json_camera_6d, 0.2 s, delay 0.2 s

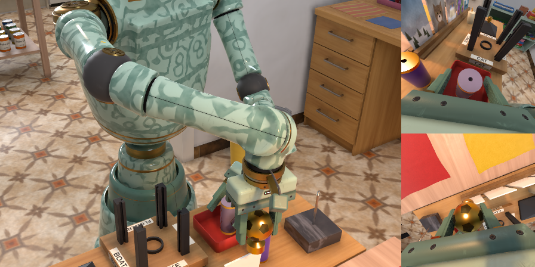R 101 176 887, -1 86 52, -92 20 -35, 54. L 56 189 1153, -61 77 -18, -67 -39 62, 75. Base. Camera 816, 1 -85 -52
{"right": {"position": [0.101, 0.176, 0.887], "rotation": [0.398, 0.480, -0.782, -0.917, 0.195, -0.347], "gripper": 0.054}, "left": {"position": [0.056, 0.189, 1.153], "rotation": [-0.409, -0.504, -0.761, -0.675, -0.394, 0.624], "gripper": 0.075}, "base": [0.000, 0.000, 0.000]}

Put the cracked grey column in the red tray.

{"right": {"position": [0.101, 0.175, 0.887], "rotation": [0.398, 0.480, -0.782, -0.917, 0.195, -0.348], "gripper": 0.044}, "left": {"position": [0.074, 0.166, 1.157], "rotation": [-0.401, -0.500, -0.768, -0.687, -0.390, 0.613], "gripper": 0.075}, "base": [0.000, 0.000, 0.000]}
